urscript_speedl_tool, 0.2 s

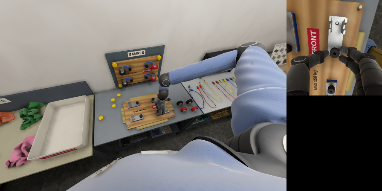R 142 788 431, 0 100 1, 29 1 -96, 28, tips 0 -26 176, 15 24 178, -15 25 178. Camera 857, 0 79 61, 100 0 0

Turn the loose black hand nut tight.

speedl(in_tool([-0.005, 0.000, -0.001, 0.00, 0.00, -1.82]), a=5)
rq_move(208)
set_thumb([0.000, 0.000, 0.000])
set_index([0.000, 0.000, 0.000])
set_middle([0.000, 0.000, 0.000])
